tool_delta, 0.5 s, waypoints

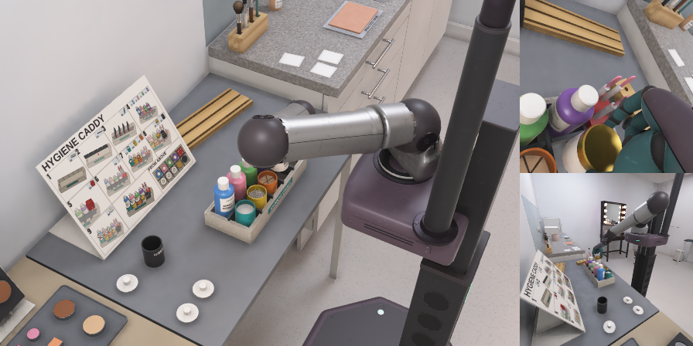R 46 1218 1301, 1 100 0, -28 0 96, 31, tips 15 15 124, 15 77 125, 7 45 63, -10 42 56, -22 42 51. Base. Camera 1357, 0 71 71, 100 0 0

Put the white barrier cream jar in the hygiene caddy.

R500500510500500500484t501513499i501487498m500500500r500499501l500500500 B500500500
